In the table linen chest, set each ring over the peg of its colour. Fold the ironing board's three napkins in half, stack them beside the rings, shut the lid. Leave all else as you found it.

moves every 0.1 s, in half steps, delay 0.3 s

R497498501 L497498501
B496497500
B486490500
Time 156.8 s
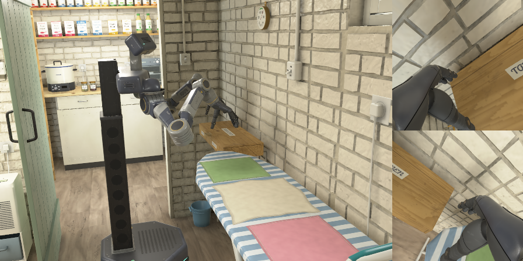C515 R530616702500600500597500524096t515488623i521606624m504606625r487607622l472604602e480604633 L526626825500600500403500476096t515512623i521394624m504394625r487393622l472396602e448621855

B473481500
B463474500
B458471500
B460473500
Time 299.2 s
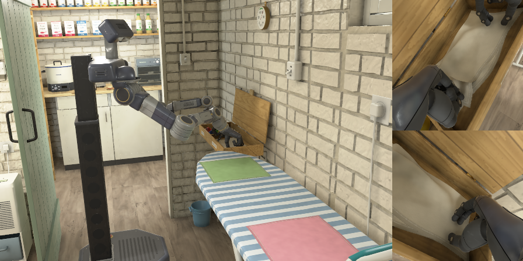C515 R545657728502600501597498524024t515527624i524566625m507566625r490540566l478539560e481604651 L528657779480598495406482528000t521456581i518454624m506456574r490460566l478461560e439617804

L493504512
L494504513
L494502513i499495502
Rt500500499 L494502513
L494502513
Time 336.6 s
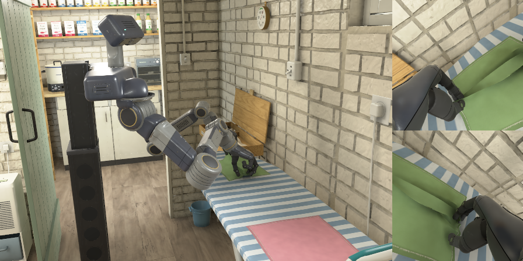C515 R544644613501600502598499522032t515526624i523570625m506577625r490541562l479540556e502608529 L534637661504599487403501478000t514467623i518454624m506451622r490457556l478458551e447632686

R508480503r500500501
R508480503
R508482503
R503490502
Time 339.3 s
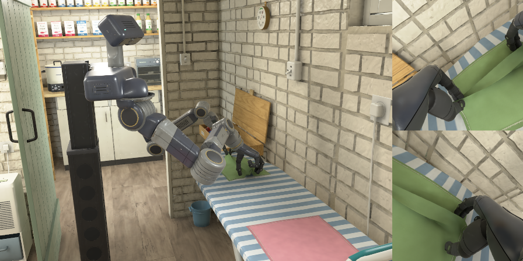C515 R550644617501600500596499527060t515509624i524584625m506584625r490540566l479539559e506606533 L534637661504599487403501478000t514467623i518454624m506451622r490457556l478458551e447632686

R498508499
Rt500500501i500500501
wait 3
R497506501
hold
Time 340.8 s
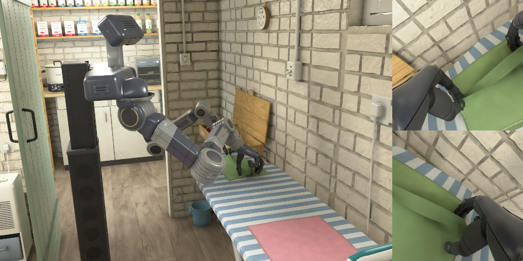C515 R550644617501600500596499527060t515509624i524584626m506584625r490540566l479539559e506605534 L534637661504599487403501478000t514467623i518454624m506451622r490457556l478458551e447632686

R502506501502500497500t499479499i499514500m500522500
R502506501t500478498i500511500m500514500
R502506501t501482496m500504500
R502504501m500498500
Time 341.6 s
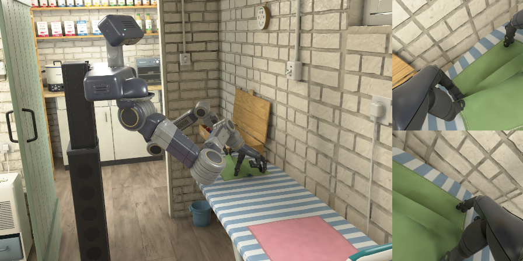C515 R552645618502600501596497527096t515485622i524601626m506602625r490540566l479539559e506606534 L534637661504599487403501478000t514467623i518454624m506451622r490457556l478458551e447632686

R506506501t500509503
R506506501t500510503i500501499m500503501
R506506501t500506502i499500500m500498501
R504506500t500510503i499496501m500494500r500500499l500500499
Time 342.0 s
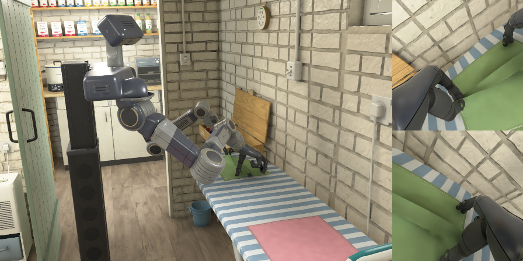C515 R553645618503600501596497527096t515486622i524600626m506598625r490540566l479539559e506606534 L534637661504599487403501478000t514467623i518454624m506451622r490457556l478458551e447632686

R503506499t500516504i499492502m500492500r500500497l501500497
Rt500517504i500492501m500492500
Rt500512503i500496500m500494500r500500497l501501497
Rt500508502m500498500r500500497l501500497
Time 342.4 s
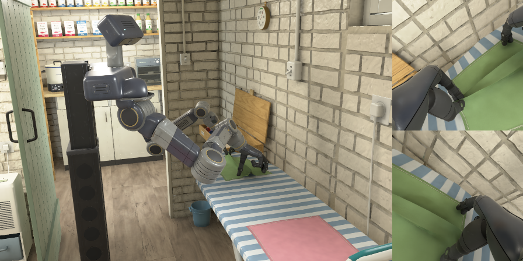C515 R554645618503600501596497527094t515488623i523598626m506596625r490540565l479539559e507605535 L534637661504599487403501478000t514467623i518454624m506451622r490457556l478458551e447632686

Rt501506501
R501506498500500500500t501504501i500501499m500501500r500501498l500501498
R501502498499500506500t501503501l499501500
R503500499495500511500r499501501
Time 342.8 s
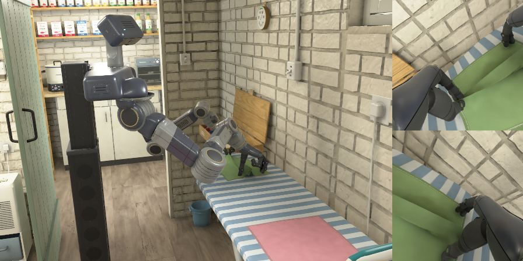C515 R554645618502600501596498527083t514493624i523593626m506590625r490540561l479539555e507605535 L534637661504599487403501478000t514467623i518454624m506451622r490457556l478458551e447632686

R500502500496500510500t500502500l500500502
R498506499r500500502
Rt500497499i501508500m500514501r500499505l501499504
R498500499500500500500i501510500m500517501
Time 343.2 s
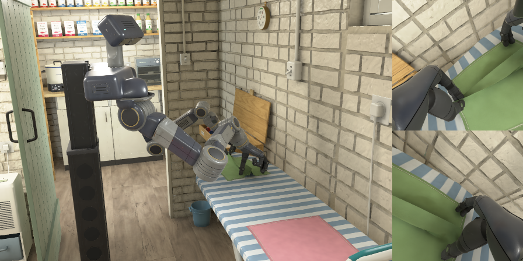C515 R555644618497600499596503527081t515495625i523593625m507589624r490541560l478540555e508604536 L534637661504599487403501478000t514467623i518454624m506451622r490457556l478458551e447632686

Ri501510499m500518500r500500502
Ri500502500m500513499r500500501l500500501
Ri500498500l500500501
Ri500499500m499504500
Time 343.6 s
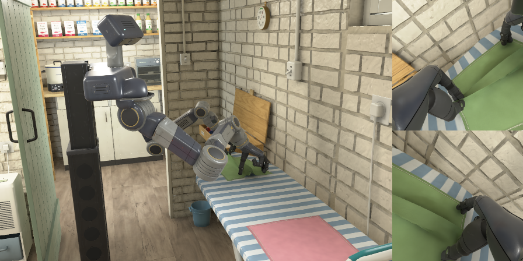C515 R555644618497600499596503527093t515493624i524602625m507600626r490540565l479539559e508604536 L534637661504599487403501478000t514467623i518454624m506451622r490457556l478458551e447632686

R498500499i500499500m499501500
Rm499499500
Rm500498500
R498494499m500497501
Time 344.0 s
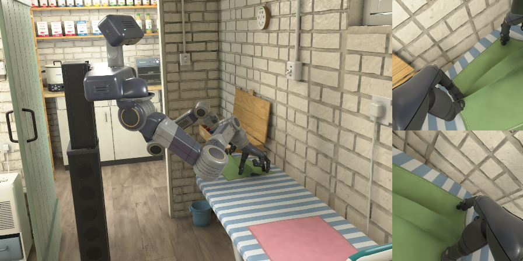C515 R555644618497600499596503528096t515493624i524601625m506608625r490540566l479539560e508604536 L534637661504599487403501478000t514467623i518454624m506451622r490457556l478458551e447632686

R498486499499500502500m500496501
R497480501m500495501
R496480500501498498500
R492484495501494494500m500498500
R489486488503492492500
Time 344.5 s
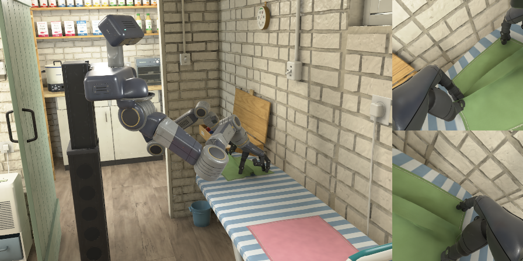C515 R555643618496600499596504527095t515493624i524601626m506605625r490540566l479539560e509603536 L534637661504599487403501478000t514467623i518454624m506451622r490457556l478458551e447632686

R487490490501494494500
hold
hold
hold
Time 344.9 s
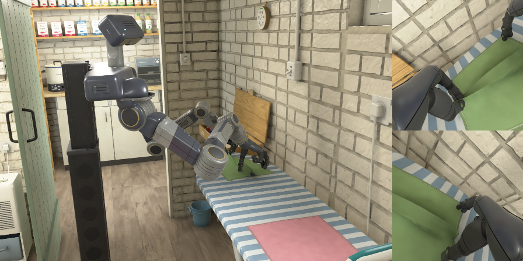C515 R554639617500600500595501531093t515493624i524601626m506601626r490540566l479539560e508603534 L534637661504599487403501478000t514467623i518454624m506451622r490457556l478458551e447632686

hold
R494498499t500505500i500495500m500496500
R490498496t500512500i500488500m500489500
Rt500512500m500488500
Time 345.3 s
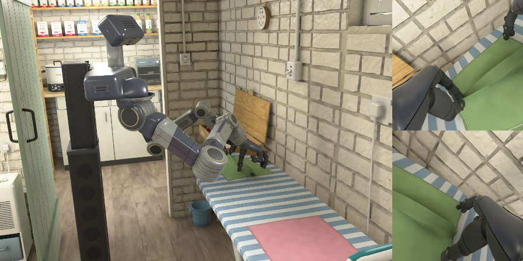C515 R553639616501600500595499532093t515493624i524601626m506601626r490540566l479539560e507603533 L534637661504599487403501478000t514467623i518454624m506451622r490457556l478458551e447632686

Rt500511500i500490500m500488500
Rt499512500i500489500m500488500
Rt500511500i500489500m500488500
Rt500504500i500500499m500499500
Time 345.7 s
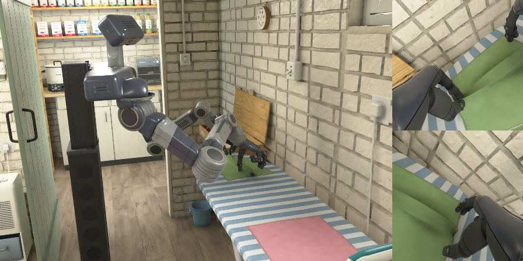C515 R552639616501600500595499532073t516503625i524590626m506592626r490540566l479539560e507603533 L534637661504599487403501478000t514467623i518454624m506451622r490457556l478458551e447632686

R497500498i500498500m500497500
R493504496t500502500i500497500m500497500
R490508496t500512498i499491499m500491498r500501498l500500498
R494510499t500502500i500499500m500498500r500501500l501500500
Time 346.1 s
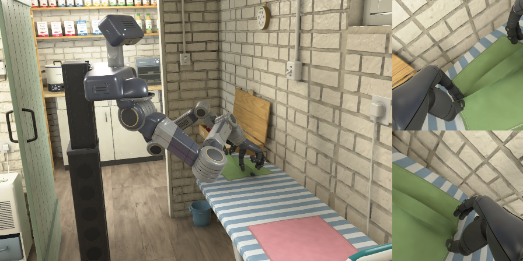C515 R552639616501600500595499532050t515515625i524580626m506580626r490540566l479539560e507603533 L534637661504599487403501478000t514467623i518454624m506451622r490457556l478458551e447632686

R496510500t500499500i500501500m500501500r500500501l500500501
R497510501l500500501
R497510501
R498512499
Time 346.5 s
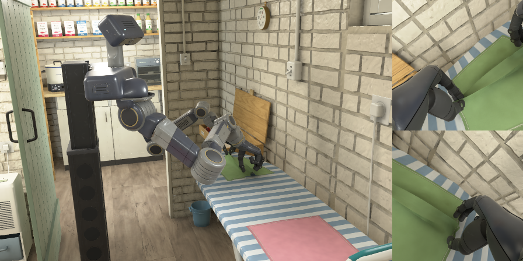C515 R551641615501600500595499532039t515521624i523575625m506574625r490541565l479539559e506605532 L534637661504599487403501478000t514467623i518454624m506451622r490457556l478458551e447632686

R498510499
Re502496497
hold
hold
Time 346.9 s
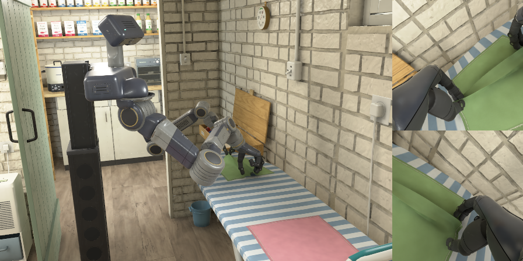C515 R551643616501600500595499532046t515517624i523578625m506577625r490540566l478539560e505606532 L534637661504599487403501478000t514467623i518454624m506451622r490457556l478458551e447632686

hold
hold
hold
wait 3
R497502501
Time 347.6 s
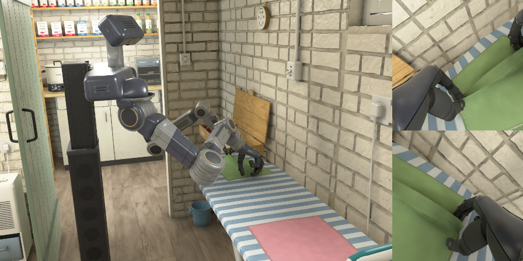C515 R551644616501600500595499532046t515517624i523578625m506577625r490540566l478539560e505605531 L534637661504599487403501478000t514467623i518454624m506451622r490457556l478458551e447632686

R497504501
R500506500
R500506500
R498510499
hold
R498508499
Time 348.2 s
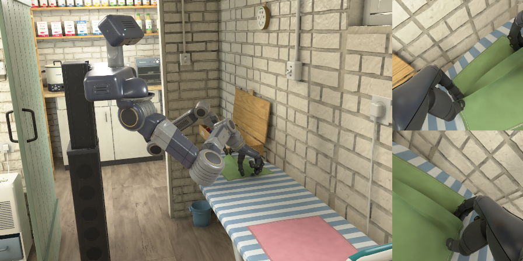C515 R551644616501600500595499532046t515516624i523578625m506577625r490540566l478539560e505606532 L534637661504599487403501478000t514467623i518454624m506451622r490457556l478458551e447632686

hold
hold
Rt500502500
hold
Rm500501501
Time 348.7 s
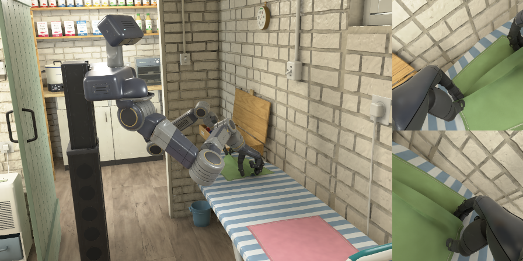C515 R551644616501600500595499532046t515516625i523577625m506577625r490540566l478539560e505606532 L534637661504599487403501478000t514467623i518454624m506451622r490457556l478458551e447632686

Rt500502501
hold
Rt500506500i500495500m500495500
hold
R498508499i500495500m500495500
R498506499t500501500i500496500m500495500
Ri500496500m500495500
Ri500496500m500495500
Ri500495500m500495500
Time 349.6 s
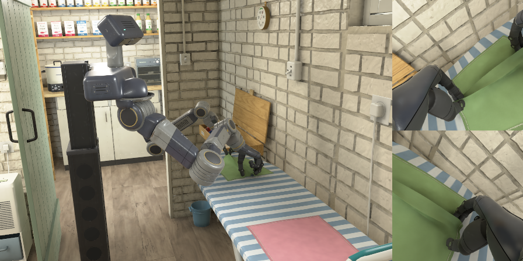C515 R551644616500600500595500532041t515517625i523572625m506573625r490540566l478539560e505606532 L534637661504599487403501478000t514467623i518454624m506451622r490457556l478458551e447632686

Ri500496500m500495500
Ri500495500m500495500
Ri500495500m500495500
Ri500495500m500495500
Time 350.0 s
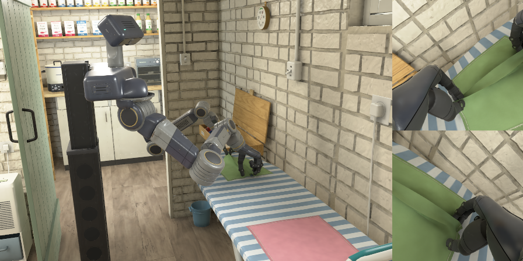C515 R551644616500600500595500532036t515516625i523567625m506567625r490540566l478539560e505606532 L534637661504599487403501478000t514467623i518454624m506451622r490457556l478458551e447632686

Ri500495500m500495500
Ri500495500m500495500
Ri500495500m500495500
R497508498i500495500m500494500
